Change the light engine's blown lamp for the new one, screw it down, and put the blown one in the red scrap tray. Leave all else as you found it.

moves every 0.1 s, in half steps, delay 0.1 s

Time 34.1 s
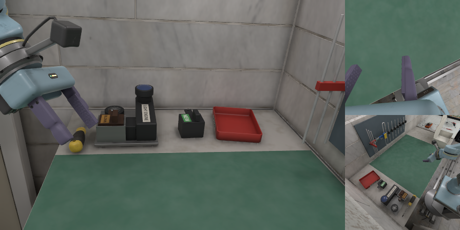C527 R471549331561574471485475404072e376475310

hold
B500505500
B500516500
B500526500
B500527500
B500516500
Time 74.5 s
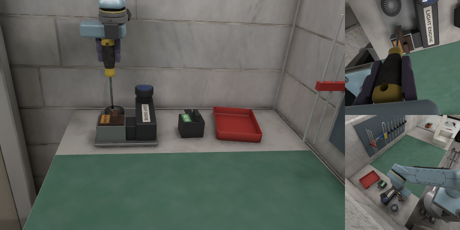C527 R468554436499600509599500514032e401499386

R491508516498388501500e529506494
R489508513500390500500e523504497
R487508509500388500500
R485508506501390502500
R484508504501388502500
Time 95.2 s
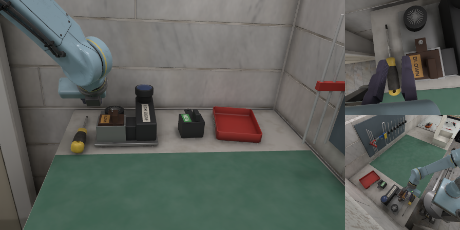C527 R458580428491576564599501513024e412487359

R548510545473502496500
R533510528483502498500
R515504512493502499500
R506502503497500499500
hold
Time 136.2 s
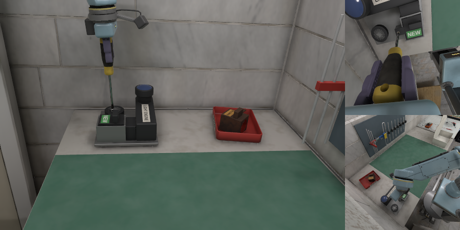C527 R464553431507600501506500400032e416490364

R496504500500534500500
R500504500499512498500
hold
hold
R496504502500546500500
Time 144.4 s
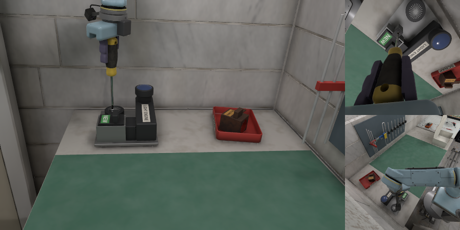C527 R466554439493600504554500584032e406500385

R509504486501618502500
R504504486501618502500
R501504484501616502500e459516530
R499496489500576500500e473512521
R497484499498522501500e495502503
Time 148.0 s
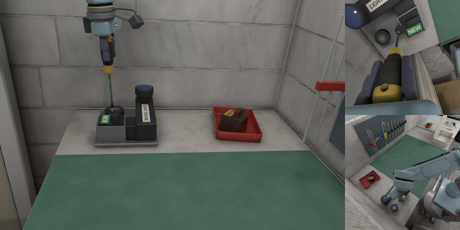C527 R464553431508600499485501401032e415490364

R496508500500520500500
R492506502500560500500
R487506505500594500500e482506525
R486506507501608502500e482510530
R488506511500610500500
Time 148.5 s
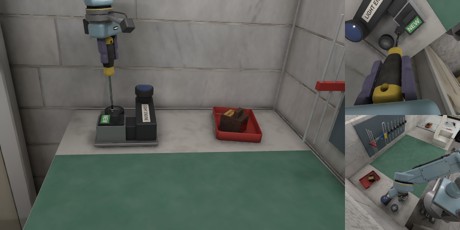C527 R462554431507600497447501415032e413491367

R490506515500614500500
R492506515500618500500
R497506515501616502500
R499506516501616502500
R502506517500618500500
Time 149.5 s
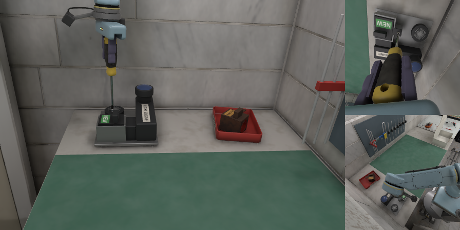C527 R462554439494600496459501591032e409498382

R516506501501618502500
R515506499501618502500e483510520
R513506495500616500500e477510521
R511506492498616501500e474508520
R509504486501618502500e472506519
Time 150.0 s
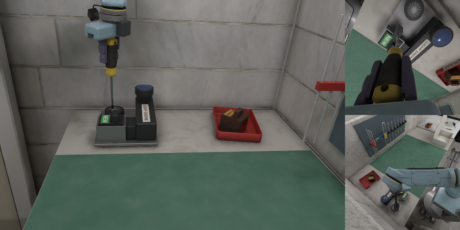C527 R466554439494600504562500579032e405500386

R508504485501618502500
R503504485501618502500
R500502487500606500500
R498492492
R498482501498498501500
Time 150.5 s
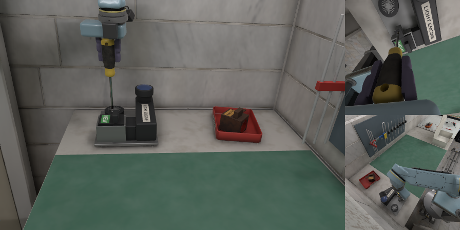C527 R468555435501600508599500485032e397502391

R499486507499442503500
R498496513499404503500
R497500515499390503500
R494500514500386500500e532498488
R490500512500386500500e524498490
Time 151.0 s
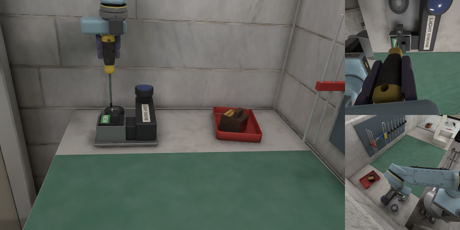C527 R467552437496600506592501539032e403501387

R485500510498386501500e521496489
R485500506498386501500e520496487
R484500504498388501500e516496487
R484500499500388500500e510494485
R486500496500388500500e507490483
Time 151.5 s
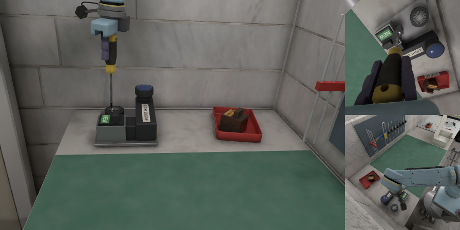C527 R464552439492600499508501600032e409500384

R486500491500386500500e506488481
R488500490498388501500e503486480
R489500488498386501500e502486478
R493500486500386500500e500484475
R496500484500386500500
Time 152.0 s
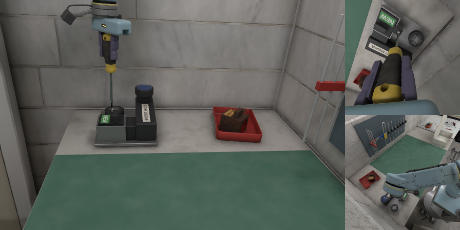C527 R460552437496600493417501555032e410496378

R501498484500388500500
R503500485500388500500
R506500486500386500500
R509500486500388500500
R512500489500392500500
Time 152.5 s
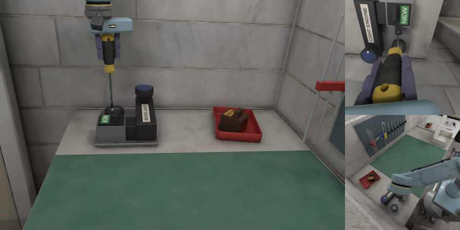C527 R460553433504600493412501452032e412492370

R514500493498394501500
R513498495498398501500
R510500497500432500500
hold
R500500500500496500500
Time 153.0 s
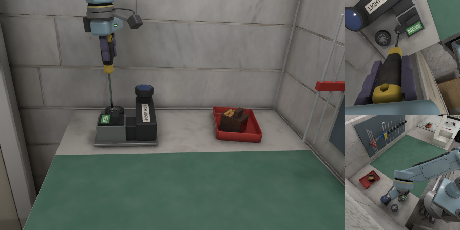C527 R464553431508600499483500402032e416490364

hold
hold
R501502502
R501508502
R500510500
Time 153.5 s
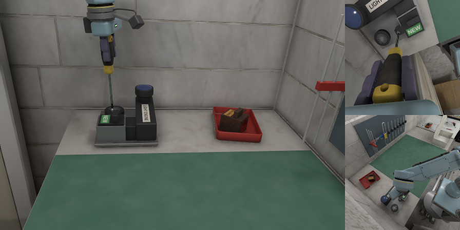C527 R464553431508600499485500401032e416490364

R500510500500502500500e494500505
R494506501502534499500
R488504504500576500500
R486504507500602500500
R487504509500610500500
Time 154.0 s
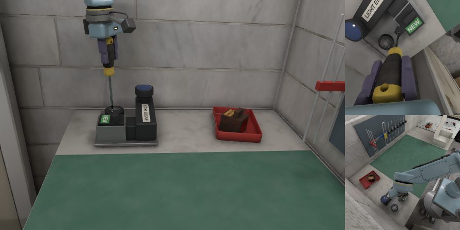C527 R462554432507600496450500414032e414491366

R488504511502612499500
R491504514502616499500
R493504517500616500500
R498504517500616500500e491518534
R499504516502616499500
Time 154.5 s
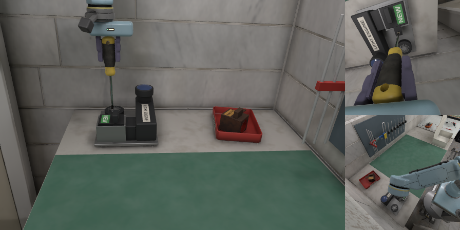C527 R460554435501600492400501503032e411494374

R504504516502616499500
R507504514500616500500
R511504512500618500500
R512504510500618500500
R514504506500616500500e489514522
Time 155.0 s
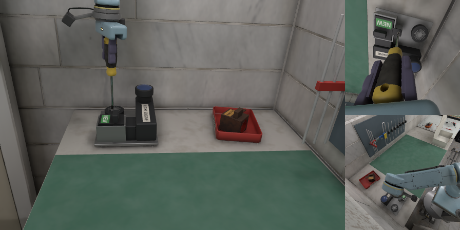C527 R462554439494600496456501590032e410498381

R515504503500618500500
R515504499500618500500
R515504494500616500500
R514504493501618502500
R511504490500616500500e473508521
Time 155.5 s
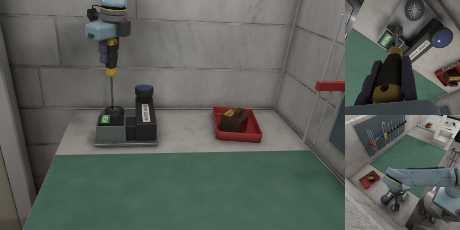C527 R466555439494600504560500580032e407500385

R507504487500616500500e465508523
R504504486500618500500e463510524
R503502485501616502500e464512526
R501496488501588502500
R497486495500532500500
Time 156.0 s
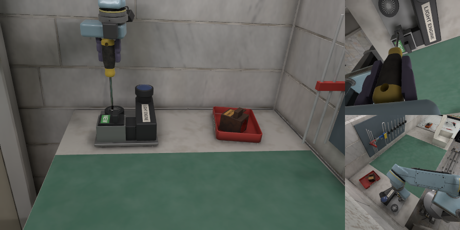C527 R468555435501600508599500486032e398502390

R499482503498474501500
R501490511498422501500
R499498514499396503500
R492500515499388503500
R491500514500386500500
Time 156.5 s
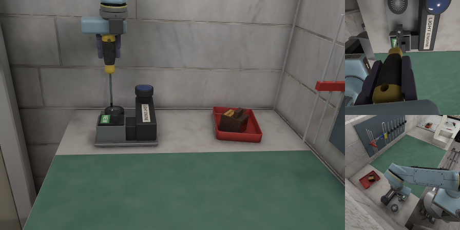C527 R467552437496600507593501537032e402501388

R488500511500386500500
R486500507498388501500e519500492
R485500506498386501500e514500493
R483502502498386501500
R485500497500386500500
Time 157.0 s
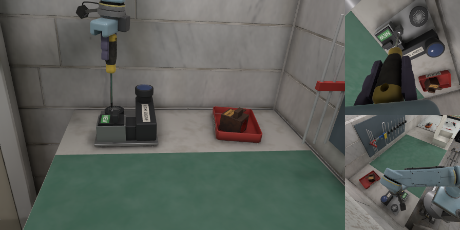C527 R464552439492600500511501599032e408500384

R486500494500388500500
R486500491498386501500
R490500489498388501500
R493500486500386500500
R494500485500386500500
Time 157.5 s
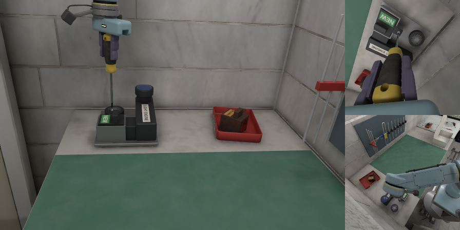C527 R460552437496600493418501557032e411497379

R496498484500386500500e496484475
R501500484500386500500
R506500486500386500500
R510500485500388500500
R510500488500392500500
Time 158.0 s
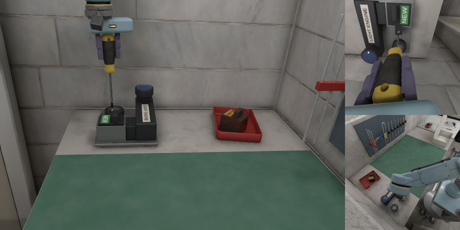C527 R461553433504600493411501454032e412493371

R511498490500392500500
R515500494498394501500
R513500495498410501500
R508500498500448500500
hold
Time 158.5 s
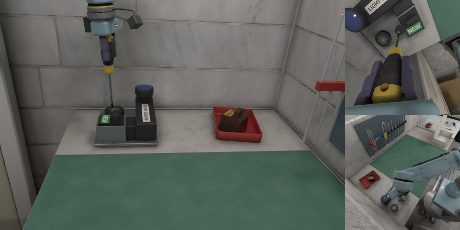C527 R464553431508600499482500402032e416491365

hold
hold
R500506500
R500510500
R500512500
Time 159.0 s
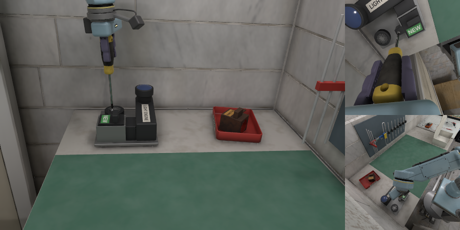C527 R464553431508600499485500401032e416490364

R500510500500506500500
R494506501500544500500
R488506504500584500500e482502521
R486506507500604500500e478506527
R487506509500608500500
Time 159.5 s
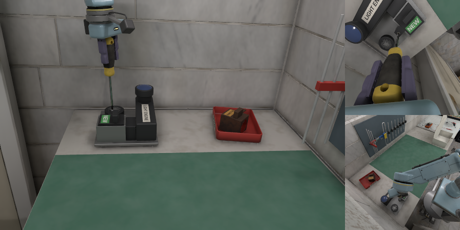C527 R462554432507600496446501416032e414491366

R488506511500612500500
R491506514502612499500
R494506514500612500500
R498506517500614500500
R499504516500616500500
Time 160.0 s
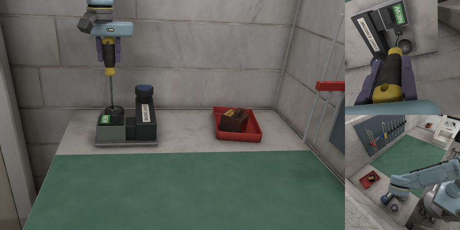C527 R460555435500600492400501504032e411494373

R504504516500618500500e492518531
R507504514500618500500
R509504513500618500500
R512504510500618500500
R514504506500616500500
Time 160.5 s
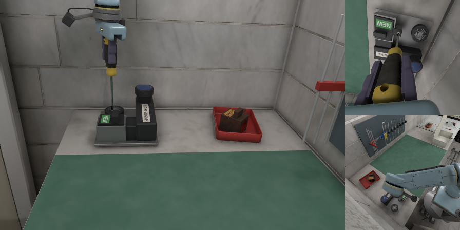C527 R462555439494600496459501591032e410498381

R515504503500616500500
R515504499501618502500e483510520
R515504494501618502500
R512504493500616500500
R511504490498616501500
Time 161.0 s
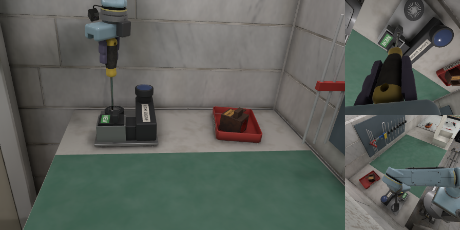C527 R466555439494600505562500579032e406500385

R510504488498618501500
R505504484500616500500
R502504483500618500500e459514529
R501496488500580500500
R498486496498526501500
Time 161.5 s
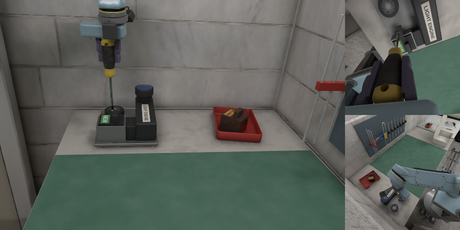C527 R468555435501600508599501484032e398502390

R499482503498468501500
R499490512498420501500
R497500515499394503500
R492500515501388502500
R491498514500386500500
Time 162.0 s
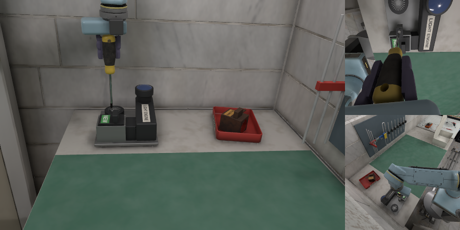C527 R467553437496600506592501540032e402501387

R488500511498386501500
R486502507498386501500e519500492
R484500504500388500500e511498492
R482500500500388500500e511494487
R485500497498386501500e510492485
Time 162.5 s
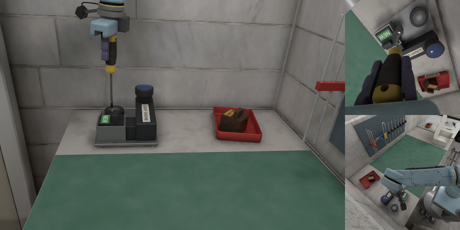C527 R463553439492600500509501600032e408500384

R487500493498388501500e508490485
R486500491500386500500e504488482
R489500488500388500500
R493500486500386500500
R497500486500386500500
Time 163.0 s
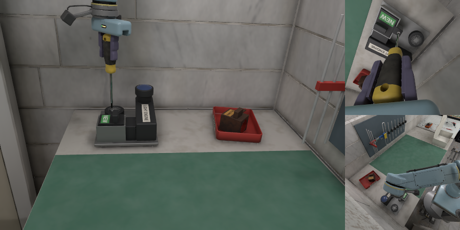C527 R460553437496600493417501555032e410497378

R499498485500386500500
R501500484497386499500
R505500484499388498500
R509500486500388500500
R512498489500392500500
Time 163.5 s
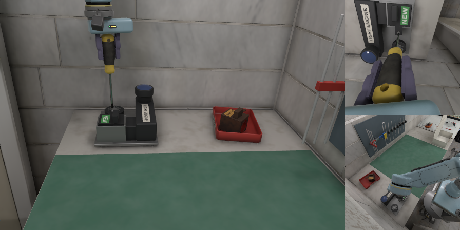C527 R461553433505600493412501452032e412492371

R514500493498392501500e509492479
R513500495498396501500e510494481
R512500496501414502500e511496483
R508500498501452502500
R502498499500486500500
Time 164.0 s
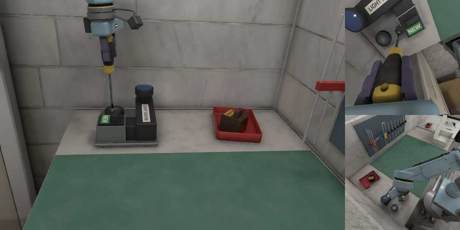C527 R464553431508600499483501402032e415490365

hold
R500500500
R500502500500500500500
R500508500
R500510500
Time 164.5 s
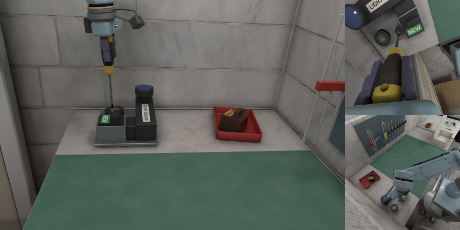C527 R464553431508600499485500401032e415490365

R500512500
R496510502500516500500
R492506502500556500500
R487506505500592500500
R486506507502606499500
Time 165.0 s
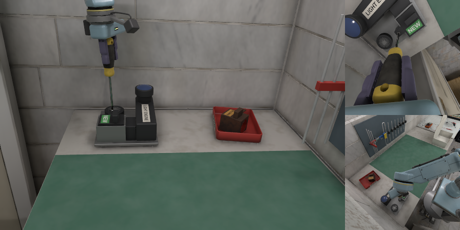C527 R463555431507600497458500409032e415491366

R487506509502610499500
R490506512501612502500
R492506515501612502500
R495506516500614500500
R496506518500616500500e489518535
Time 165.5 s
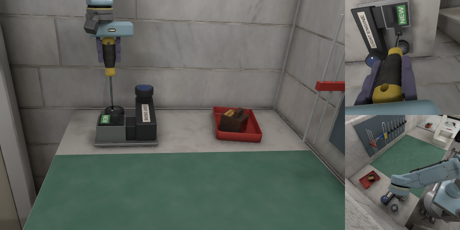C527 R460555434502600492401501489032e412493372

R502506517500618500500
R504506516500616500500
R507504514500618500500
R511504512500618500500
R514504509500618500500
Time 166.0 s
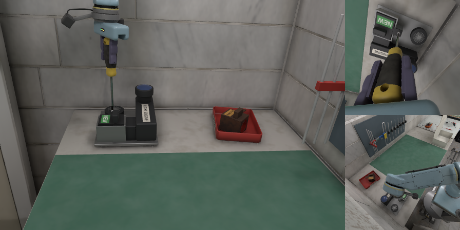C527 R461555438494600495445501583032e410497380

R514504506502618499500
R514504501500616500500e485510519
R515504499500618500500e482510521
R515504494500618500500e480506517
R513504491501618502500e477506517
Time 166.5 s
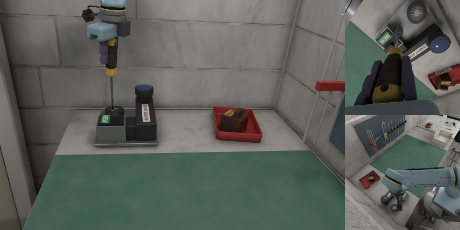C527 R465555439493600503549500587032e407500384

R511504487501616502500
R507504487500616500500
R503504485498616501500
R501502486498612501500
R499494489498566501500
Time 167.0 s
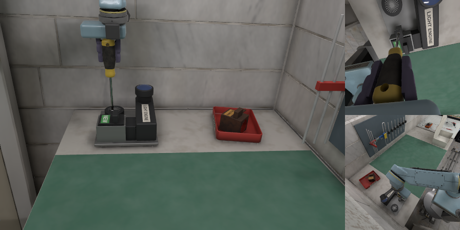C527 R468555436500600508600500497032e399501388

R499484498498510501500
R498484505499452503500
R499494512501408502500
R497500515500390500500e533494485
R492498515498388501500e528498490
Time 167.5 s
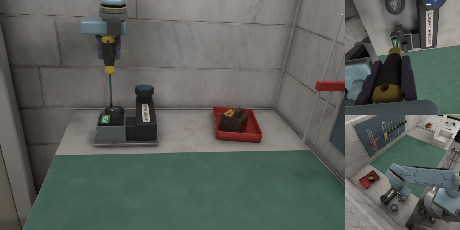C527 R468553437497600507597501526032e401500387

R487500514498388501500e527498488
R489500508498386501500e525498487
R485500506498386501500e520498487
R484500504500388500500e516496487
R484500499500386500500e512494485
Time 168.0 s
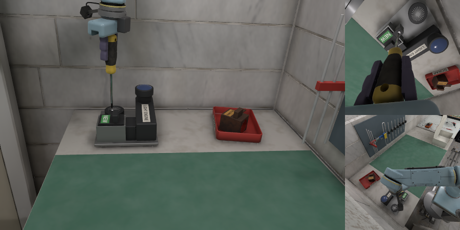C527 R464553439492600501524501597032e408500384

R485500497498386501500e510492485
R486500494498386501500e506488486
R488500490500386500500e503486480
R491500487500388500500e501486477
R494500485498388501500
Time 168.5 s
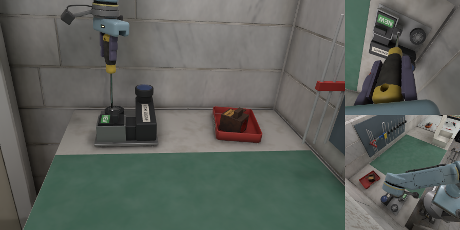C527 R460553438495600494426501567032e410497379

R496500484498386501500
R499500485500386500500
R503500485500386500500
R506500486500386500500
R509500486500388500500
